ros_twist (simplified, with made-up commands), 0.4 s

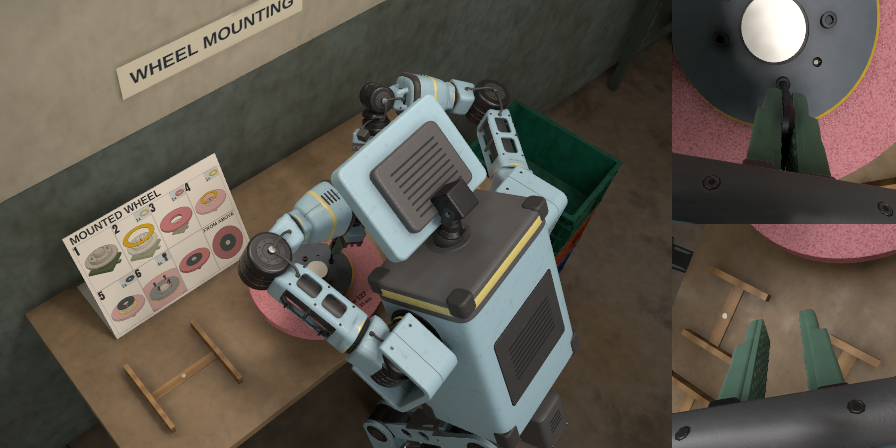R 423 -183 203, -36 41 -84, 88 46 -16, 24. L 385 27 156, 13 21 -97, 83 -56 -1, 6. Base. Camera -183 931 1733, 31 -49 -81, -79 -61 6

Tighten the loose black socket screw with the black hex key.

right_twist: {linear: {x: 0.000, y: 0.000, z: 0.000}, angular: {x: 0.00, y: 0.00, z: 0.00}}
right_gripper: {position: 0.024}
left_twist: {linear: {x: 0.001, y: 0.000, z: 0.005}, angular: {x: 0.00, y: -0.01, z: 0.23}}
left_gripper: {position: 0.000}
cmd_vel: {linear: {x: 0.000, y: 0.000}, angular: {z: 0.000}}
